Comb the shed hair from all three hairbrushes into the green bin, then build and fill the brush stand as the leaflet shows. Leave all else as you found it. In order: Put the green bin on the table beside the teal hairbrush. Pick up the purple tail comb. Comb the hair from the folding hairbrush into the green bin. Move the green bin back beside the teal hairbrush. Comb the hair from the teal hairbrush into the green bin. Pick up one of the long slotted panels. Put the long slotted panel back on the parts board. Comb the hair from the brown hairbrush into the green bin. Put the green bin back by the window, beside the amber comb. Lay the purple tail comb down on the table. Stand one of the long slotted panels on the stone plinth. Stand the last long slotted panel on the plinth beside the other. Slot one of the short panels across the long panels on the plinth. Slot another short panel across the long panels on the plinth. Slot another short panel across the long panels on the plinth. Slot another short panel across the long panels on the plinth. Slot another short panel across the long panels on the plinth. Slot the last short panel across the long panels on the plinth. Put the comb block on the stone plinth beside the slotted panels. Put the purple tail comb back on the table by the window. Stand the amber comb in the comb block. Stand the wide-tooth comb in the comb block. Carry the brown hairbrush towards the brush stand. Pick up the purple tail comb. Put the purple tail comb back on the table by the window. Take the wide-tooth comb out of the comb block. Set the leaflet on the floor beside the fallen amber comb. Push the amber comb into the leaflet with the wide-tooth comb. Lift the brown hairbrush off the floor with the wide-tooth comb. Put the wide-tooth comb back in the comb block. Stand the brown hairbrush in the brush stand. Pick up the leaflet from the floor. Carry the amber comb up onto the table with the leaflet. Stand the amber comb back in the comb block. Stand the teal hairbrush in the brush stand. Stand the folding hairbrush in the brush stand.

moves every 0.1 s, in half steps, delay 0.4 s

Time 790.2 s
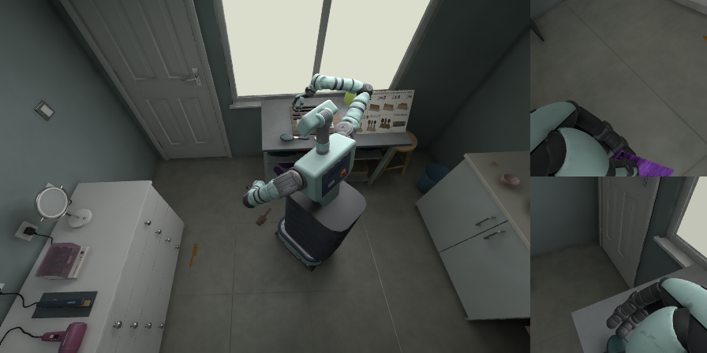C555 R538723528474580446437528572026t512520605i518558605m504559606e637700534 L459878450474590536501463593000t513465605i518454605m504454605e465783402

B480544497
B484536498
B488527499
B492517499
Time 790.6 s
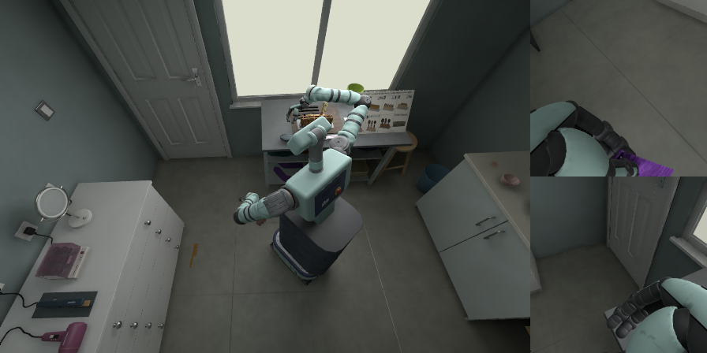C555 R527723502473580447438528573026t512520605i518558605m504559606e627700508 L448878425475590536502463593000t513465605i518454605m504454605e454783378

B497507499
B502505499
B505511499
B509519498
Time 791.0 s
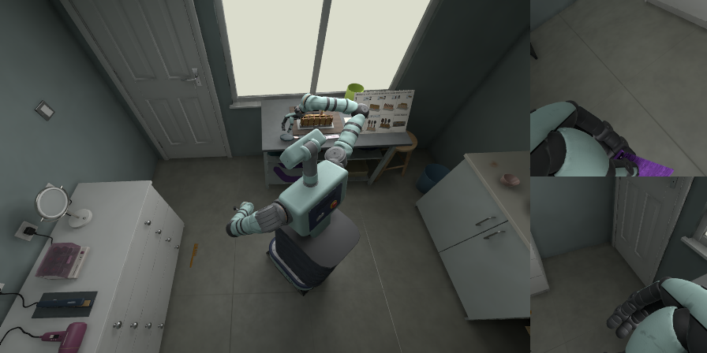C555 R520723486473580447438528573026t512520605i518558605m504559606e620700491 L441878409475590537503463593000t513465605i518454605m504454605e446783362

B513526496
B516534495
R497498498500500500500 B518541495
B521546494
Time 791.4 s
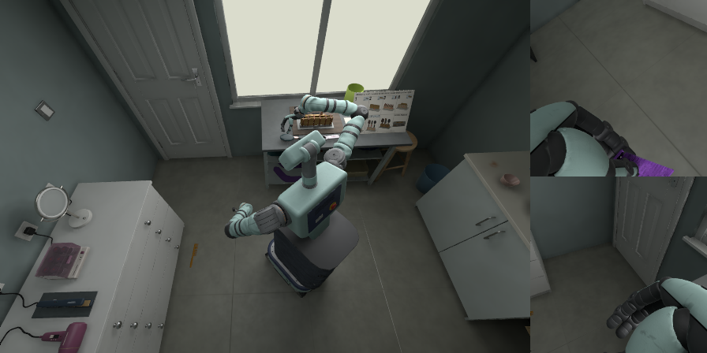C555 R519724485473580446438528573026t512520605i518558605m504559606e617700488 L438878408475590536503464593000t513465605i518454605m504454605e443783360

R500496497 B524551493
B526556493
B527559493
B528561492
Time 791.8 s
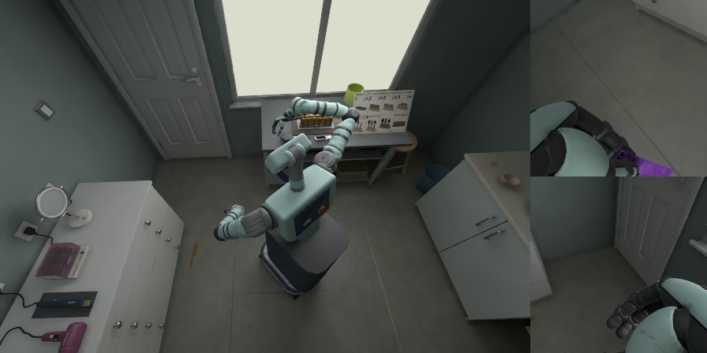C555 R504723480472580447439528574026t512520605i518558605m504559606e603700483 L423878405476590537504463593000t513465605i518454605m504454605e427783357

R501496496 B529563492
B529563492
B529562492
B528560492
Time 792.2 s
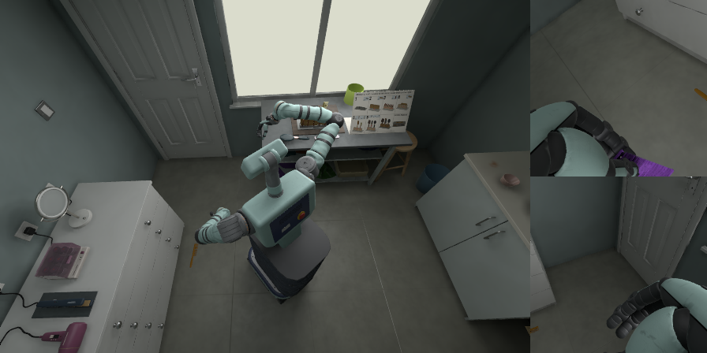C555 R481723474471580448441528576026t512520605i518558605m504559606e580700475 L398878400476590537506463593000t513465605i518454605m504454605e402783353

B526556493
Lt500488496 B524552494
B522548494
B519542494
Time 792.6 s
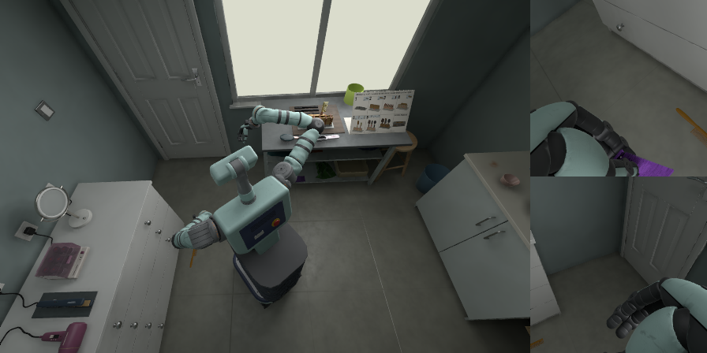C555 R454723467470580448443528577026t512520605i518558605m504559606e554700466 L370878396477590538509463593000t513465605i518454605m504454605e372783348

B517536495
B513528497
B509521498
B506513498
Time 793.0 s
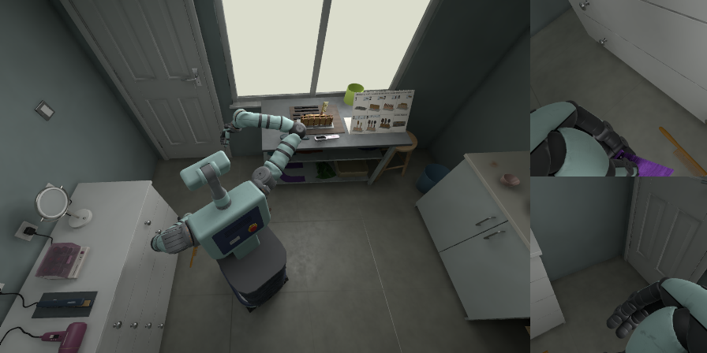C555 R431723462469580449444528578026t512520605i518558605m504559606e531700458 L345878392478590538511463592000t513465605i518454605m504454605e347783345

hold
hold
hold
hold
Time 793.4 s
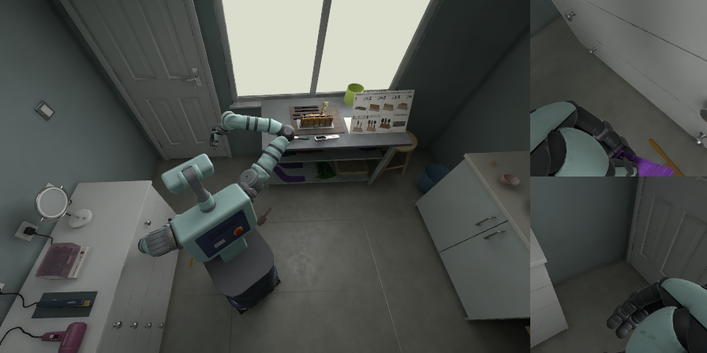C555 R418723459468580449445528579026t512520605i518558605m504559606e518700454 L332878391479590539511463592000t513465605i518454605m504454605e333783343

hold
hold
hold
hold
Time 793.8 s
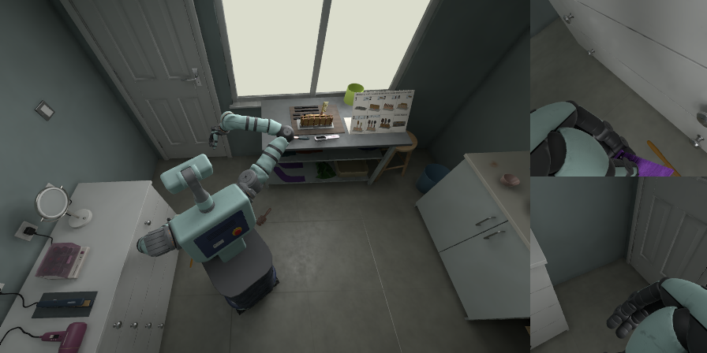C555 R418723459468580449445528579026t512520605i518558605m504559606e517700454 L331878391479590539512463592000t513465605i518454605m504454605e331783343

L501502498
L501510498
L501518498
L498526499
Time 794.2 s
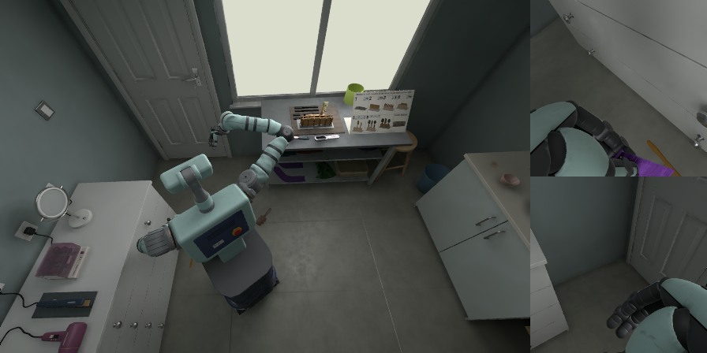C555 R418723459468580449445528579026t512520605i518558605m504559606e517700454 L331878391479590539512463592000t513465605i518454605m504454605e331783343

L498528499
L501526498
L501520498
L501512498
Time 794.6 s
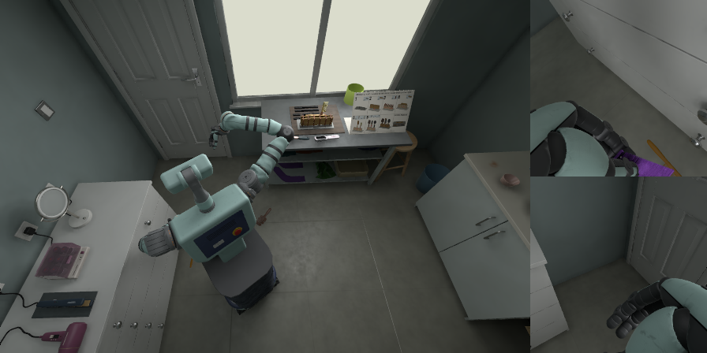C555 R418723459468580449445528579026t512520605i518558605m504559606e517700454 L331881391479590538512463592000t513465605i518454605m504454605e333784344

L499504497
hold
L501498498
hold
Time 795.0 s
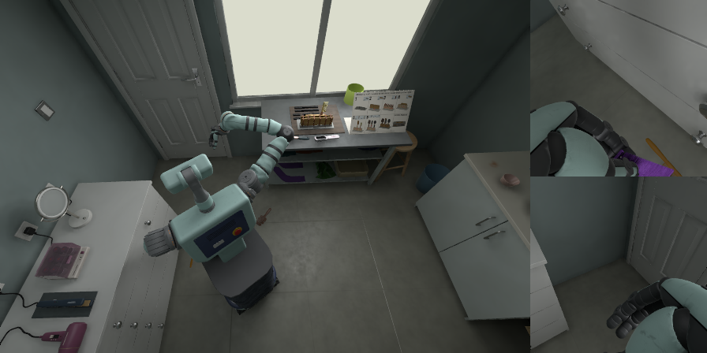C555 R418723459468580449445528579026t512520605i518558605m504559606e517700454 L331887391479590538512463592000t513465605i518454605m504454605e338787347

R499498497
R498506499e496512507 L501504498e500510500
R498518499e493526510 L502518497e498524499
R499532502498500499500e494542513 L503532495498500499500e489540498
R499540502e494550513 L501540496e485550497
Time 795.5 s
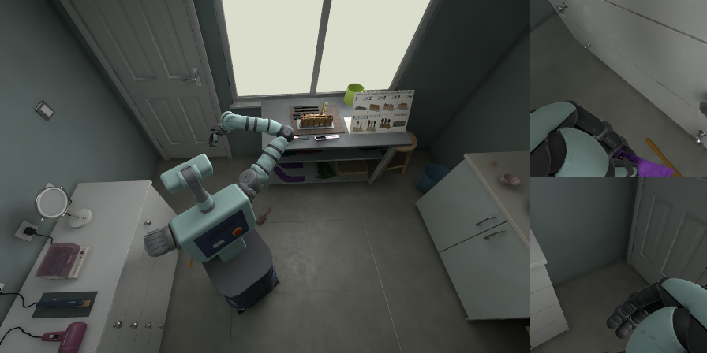C555 R418723459468580449445528579026t512520605i518558605m504559606e517700454 L331888391479590539512463592000t513465605i518454605m504454605e339787347

R497550501e495554511 L501550498e487556501
R499550497e496552509 L499550497e489556502
R502542497e496548509 L501544498e484552499
R501536498498500499500e494546508 L501538498500500500500e479550498
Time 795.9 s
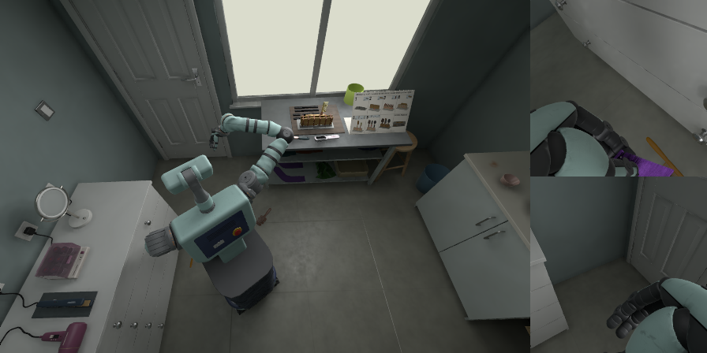C555 R418728460468580449446529579026t512520605i518558605m504559606e517705456 L331893390479590538512464592000t513465605i518454605m504454605e338792347

R499540497e493548510 L499540497e480552501
R499538497e494550508 L500538500e478550500
R501536498e496548507 L500538500e478550500
R501538498e496548507 L501538498e479552498
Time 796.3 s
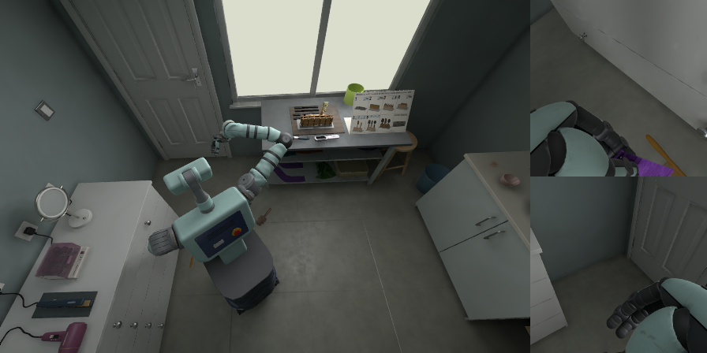C555 R417740460468580449446529579026t512520605i518558605m504559606e516716457 L332904390479590538512464593000t513465605i518454605m504454605e335804347

R499538497e497546505 L498538499e479552498
R501538496e496544502 L498538499e480552501
R502534497e497542501 L500536500e477550502
R502532497e497540498 L500534500t501488495i499506498m500504498e477550502
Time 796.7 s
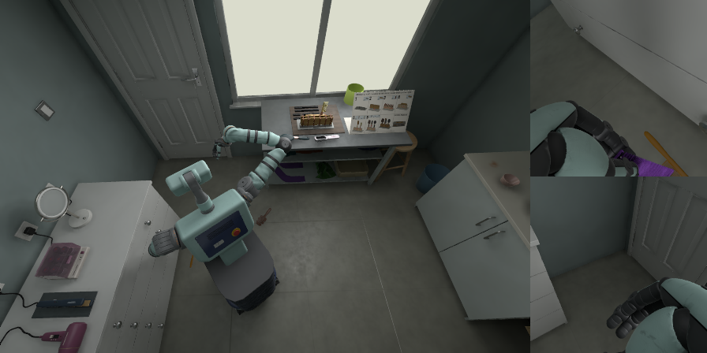C555 R417749461469580448446530579026t512520605i518558605m504559606e516726458 L332913390479590537512464593000t513465605i518454605m504454605e330815346

R502532497e497538493 L499534502e477550502
R502532497e499534487 L498532503e476550503
R502528494502500501500e498530482 L498528503502500501500e472548503
R504516493e497526479 L496518502e470540502
